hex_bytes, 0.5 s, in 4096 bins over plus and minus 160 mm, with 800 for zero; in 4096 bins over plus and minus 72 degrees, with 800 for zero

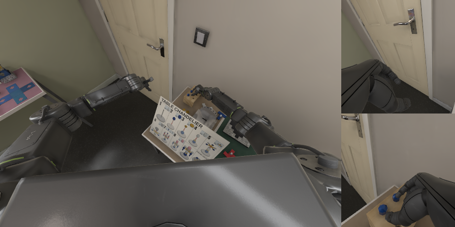R 165 664 546, -55 82 16, 28 0 96, 20, tips 13 16 105, 12 62 106, 5 37 62, -8 34 55, -18 33 50. L -138 550 493, 35 93 14, 38 0 -92, 20, tips 13 -17 105, 13 -62 105, 5 -37 62, -9 -34 55, -18 -33 50. Base. Head -5 61. Camera 781, 0 88 48, 100 0 0

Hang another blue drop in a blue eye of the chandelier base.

8177FE9B57FB80180CC06800800800800800800800800800800800800800800800800800800800800800C0C800800800800800800800800800800800800800800800800800800800800
